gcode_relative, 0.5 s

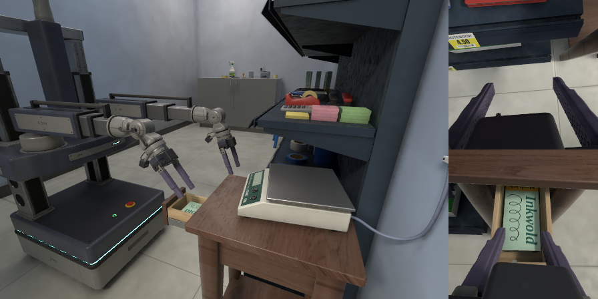R 675 -134 554, 65 -4 -76, -6 -100 0, 48. L 729 171 512, 34 0 -94, 0 -100 0, 80. Camera 1016 -636 901, -36 87 -33, 92 38 0

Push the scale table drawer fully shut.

T1 G91 G1 X-0.2 Y-0.2 Z0.4 A-0.3 B0.1 C0.2 S13.3
